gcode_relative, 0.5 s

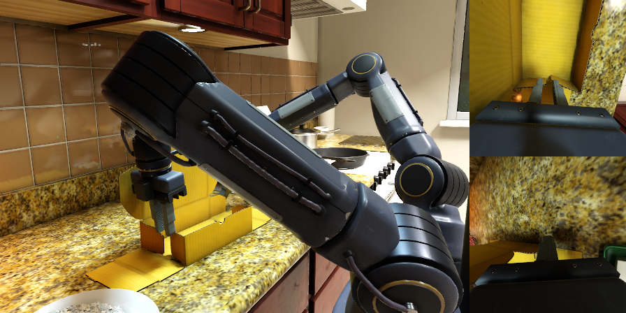R 574 -174 42, 33 51 -80, -8 -83 -56, 0. L 512 123 63, 0 -13 -99, -100 10 -1, 20. Base. Camera 6 635 341, 54 -82 -19, -84 -54 -2

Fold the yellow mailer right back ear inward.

T1 G91 G1 X-55.7 Y32.0 Z-2.8 A-3.8 B-2.1 C-1.2 S0.0
T2 G91 G1 X-0.3 Y0.4 Z0.1 A0.0 B0.0 C0.0 S22.8
